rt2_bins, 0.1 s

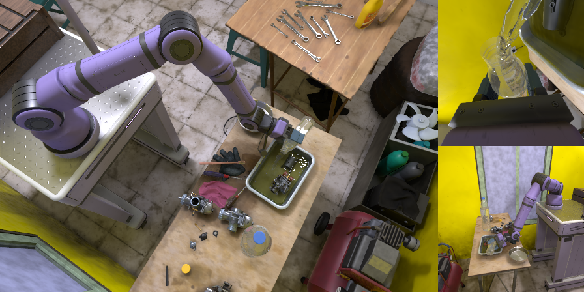R 925 347 108, 94 15 -31, -33 15 -93, 49. Camera 939 -145 1099, -24 30 -92, 86 51 -5

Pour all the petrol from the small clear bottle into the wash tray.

0 128 127 128 133 130 126 130
